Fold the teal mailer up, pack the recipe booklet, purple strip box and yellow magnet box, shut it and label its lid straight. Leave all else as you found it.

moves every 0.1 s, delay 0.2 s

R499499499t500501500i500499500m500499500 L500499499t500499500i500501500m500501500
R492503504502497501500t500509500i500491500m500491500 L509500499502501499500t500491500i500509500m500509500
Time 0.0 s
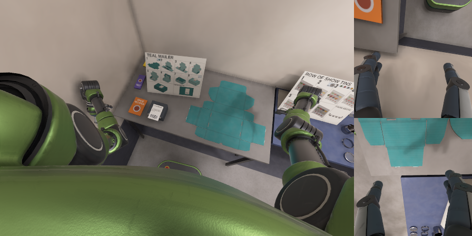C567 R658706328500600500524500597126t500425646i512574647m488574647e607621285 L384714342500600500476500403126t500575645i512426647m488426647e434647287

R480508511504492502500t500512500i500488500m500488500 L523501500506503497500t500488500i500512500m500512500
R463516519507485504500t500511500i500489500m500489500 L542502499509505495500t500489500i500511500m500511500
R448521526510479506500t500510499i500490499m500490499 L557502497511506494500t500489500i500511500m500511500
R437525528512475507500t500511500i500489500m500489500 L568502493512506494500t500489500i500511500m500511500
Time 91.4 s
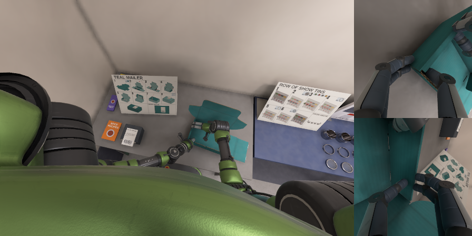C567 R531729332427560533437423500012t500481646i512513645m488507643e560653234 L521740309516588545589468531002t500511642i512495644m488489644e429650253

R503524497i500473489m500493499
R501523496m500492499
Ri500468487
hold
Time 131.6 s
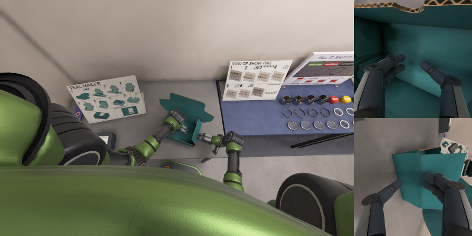C567 R540729310422556528447417519043t500469646i512529646m488529646e555652221 L510742327540591487414542530032t500524645i512475647m488476646e454653265

R482500509494500482500m500503501
R491501506497500490500i500501501
Ri500501501m500501500
Rm500499500
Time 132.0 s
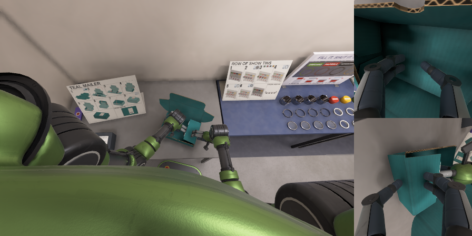C567 R533728313440577522428436526044t500469646i512529646m488530647e559652222 L510742327540591487414542530032t500525645i512475647m488476646e454653265

R501502501
R500503501499500499500
R497504502496500492500
R494506503493500484500
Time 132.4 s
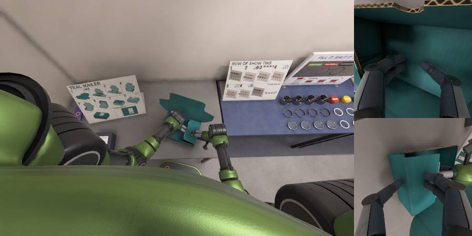C567 R533728313441578522427437526044t500469646i512531647m488530647e560652223 L510742327540591487414542530032t500524645i512475647m488476646e454653265

R492509504491500477500
R492512504491501475500 L501512497m500497500
R493514504493501481500 L502501497i500495501
R495515503495501488500 L502486496i500493501m500492501
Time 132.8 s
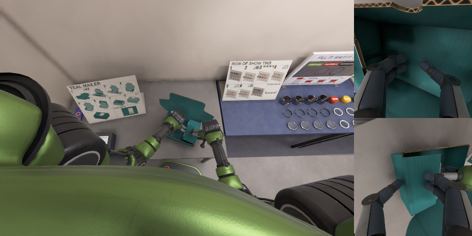C567 R531728314455588517417452529044t500469646i512530645m488530645e560653228 L509743327539591488414541530025t500523645i512480646m488480646e454653266

Ri500501504m500502503 L500470497497500495500t500527504i500490501m500490501
R498518502497501495500i500502505m500503504 L496455499497500493500t500524502i500488500m500487501
R497511502496500492500 L488448501497501490500t500496499i500491500m500491501
R497511499495500487500t500502499i500497499m500498500 L478446502496501487500t500482498i500498500m500499501
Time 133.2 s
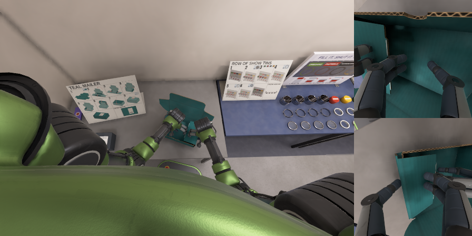C567 R530730313466593513412464531046t500467646i512531647m488530646e560653231 L509737325542590486415544529050t500544649i512477647m488477646e453653262

R496513499494500483500t500505499i500494498m500495499 L464453504496498486500t500480497i500502500m500503500
R496515499493500482500t500504499i500496498m500496499 L451464508496495487500i500504500
R497515501493500482500m500497499 L442476510497492490500t500494498
R497514501494500483500t500501500 L440483512498490492500
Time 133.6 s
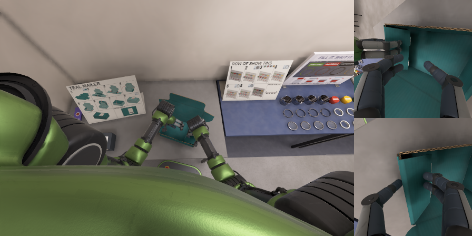C567 R530734314481598507408479533041t500470645i512528647m488528647e557653238 L501719327554582483422557526039t500530647i512473647m488473647e449653255

R498510501496500487500i500501500 L444488510498490494500
Rm500501500 L452491508499492495500
R500503499499500498500t500500501 L469494504499495497500
L485497501
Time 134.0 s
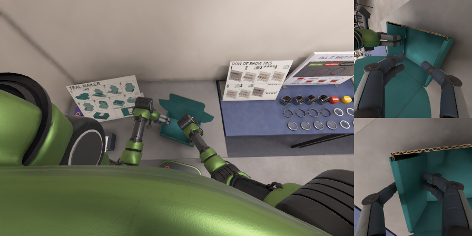C567 R530738314499600501406499534039t500471645i512527646m488527646e552652247 L481713331564575487426566516034t500526645i512475647m488475647e450652250

Ri500500501
Rt500501500
hold
R500500499
hold
